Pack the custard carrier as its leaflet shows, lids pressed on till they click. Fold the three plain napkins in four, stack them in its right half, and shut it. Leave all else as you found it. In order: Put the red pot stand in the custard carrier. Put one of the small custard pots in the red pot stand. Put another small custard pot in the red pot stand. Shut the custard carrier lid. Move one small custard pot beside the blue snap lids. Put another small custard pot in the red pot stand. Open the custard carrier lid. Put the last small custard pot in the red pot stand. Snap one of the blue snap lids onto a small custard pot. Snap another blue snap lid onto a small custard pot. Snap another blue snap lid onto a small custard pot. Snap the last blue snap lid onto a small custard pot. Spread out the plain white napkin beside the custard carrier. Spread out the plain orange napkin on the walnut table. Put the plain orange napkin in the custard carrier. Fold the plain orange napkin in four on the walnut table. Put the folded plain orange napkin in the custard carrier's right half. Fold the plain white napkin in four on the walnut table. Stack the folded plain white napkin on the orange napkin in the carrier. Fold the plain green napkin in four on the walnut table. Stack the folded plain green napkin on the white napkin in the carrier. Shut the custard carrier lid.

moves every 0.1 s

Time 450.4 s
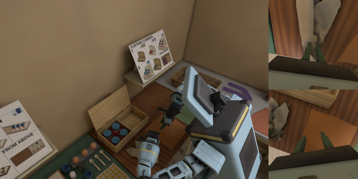C540 R553757453469595505516500599051e613697515 L532772401500600499566500575013e515712326

L500498500
L500497501500500500535
L500492502
L499486503
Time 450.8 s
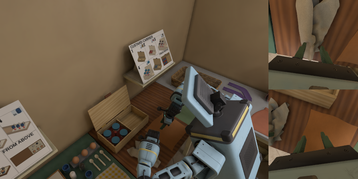C540 R553757453469595505516500599051e613697515 L532770402500600500566500575048e515711327

L498479504
L498476505e499489504
L499480504e499489504
L499485503
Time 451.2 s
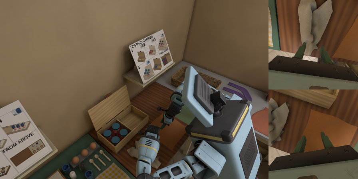C540 R553757453469595505516500599051e613697515 L531761404500600500566500575048e515707328

L499492501
hold
hold
R501500501499502500500 L500500501500501500500
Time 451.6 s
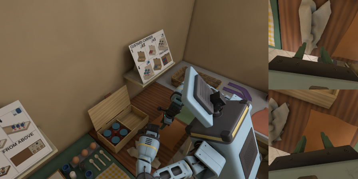C540 R553757453469595505516500599051e613697515 L531758404500600500566500575048e514707329

R503501503499504499500 L501500502500502500500
R505501505499507499500 L502500504500504500500
R507502506499510498500 L503500505500506500500
R509502508499513498500 L503500507500508500500
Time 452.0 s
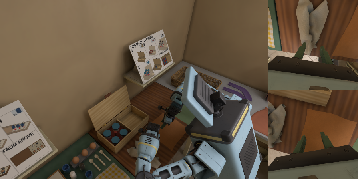C540 R555757455472596507526501596051e613698516 L531758406500600500570500571048e514706331

R510502509499514498500 L504500508500510500500
R510502510498515498500 L505500509500511500500
R510502511498515498500 L505500510500512500500
R511503510498515497500 L504500510500512500500
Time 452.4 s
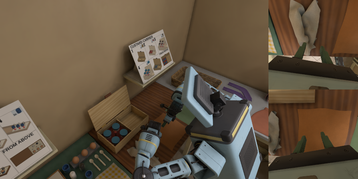C540 R560758459476597510547502588051e616698518 L533758410500600500581500558048e512705336

R511503509498515497500 L504500510500511500500
R511502509498515498500 L505501510500511500500
R511502510499515498500e506498505 L505500510500512500500
R510502510499515497500e506497505 L505500510500512500500
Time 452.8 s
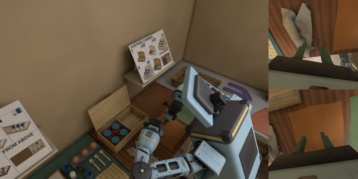C540 R564759463482598512564503576051e618698520 L535759413500600499589500545048e510705341

R510502509498516497497e506498505 L505500509500512500500
R511502509498516498500 L505500509500512500500
R511503509498515498500 L505500510501511500500
R511503509498515498500 L505501511500511499500
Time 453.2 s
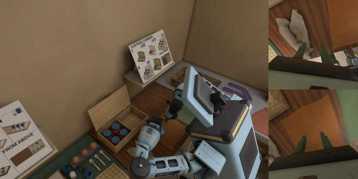C540 R569760467488598513581502559048e621698523 L537759418500600500596500528048e509704347

R510502509498515498500 L505502510500512500500
R509503509498515498500 L505503510500512500500
R509504507498515498500 L506504511500511500500
R508505506498515499500 L507506512500511500500e498498516
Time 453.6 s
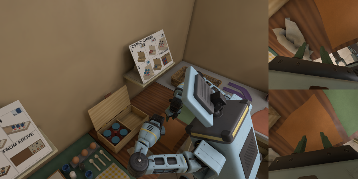C540 R573762471495599512594501535048e624699526 L540760423500600500600500508048e507704353

R507505505499515500500 L507506511500512500500
R507505505498515500500 L507506511501512500500
R506505505498515500500 L507507511501511500500
R506505505498515500500 L507507512500511500500
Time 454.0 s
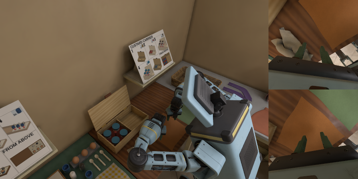C540 R576764474498599510599501513048e627701528 L543763428500600500600500490048e507705360

R506505504498515501500 L507506512500512500500
R507505504498516501500e508501505 L507506512500512500500
R507505505498515500500e507501504 L507506511500511500500
R506505505498515500500e507501504 L507507511500511500500
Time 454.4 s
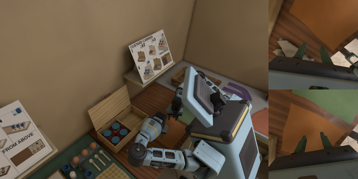C540 R579766476499600507599502489048e630702530 L546766433500600500596500472048e506706367

R506506505498515500500 L507507512500512500500
R507505505498515500500 L507507512500512500500e501501516
R507505504498515500500 L507506511500512500500e502500516
R506505504498515500500 L507506511500512500500e502500515
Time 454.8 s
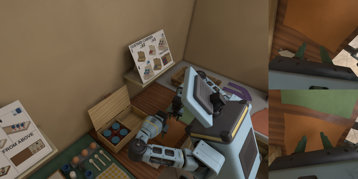C540 R582769478500600504594501466048e634703533 L549769438500600499589499455048e507707374

R506505505498516500500 L507507512501511500500e502502514
R506506505498516500500 L506507511501510500500e502504513
R506506504498515500500 L506506510500510500500
R506505504499513501500 L505505508500509500500
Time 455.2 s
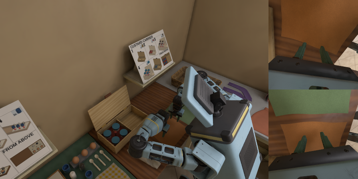C540 R585771480501600501583500444048e638705535 L552772443500600500581500441048e508708380

R505503503499511501500 L504503507500507500500
R503503502499508500500 L503502504500505500500
R501502502499505500500 L502502503500503500500
R501501501
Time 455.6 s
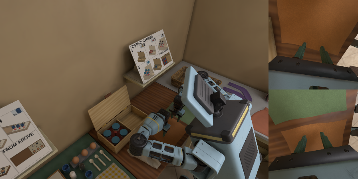C540 R586772481500600500575500434048e640706536 L554773445501600500576499434048e508709383

hold
hold
hold
R500502500 L500502500
R500505500 L500505500
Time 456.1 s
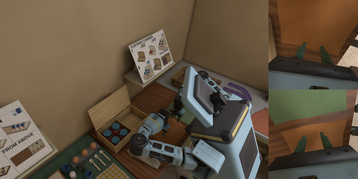C540 R586773481500600500575500434048e641706536 L554773446500600500576500434048e508709383

R500509500 L500509499
R501512500 L501512498
R501513500 L501513498500501501500
R501513500 L500513499
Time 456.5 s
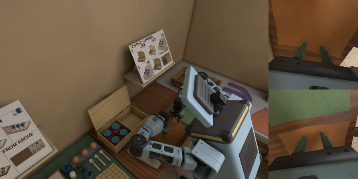C540 R587778481500600500575500434048e640709536 L554778445500600500575500434048e508712384

R500510500501500500500 L500510499
R500506500 L500507499
hold
hold
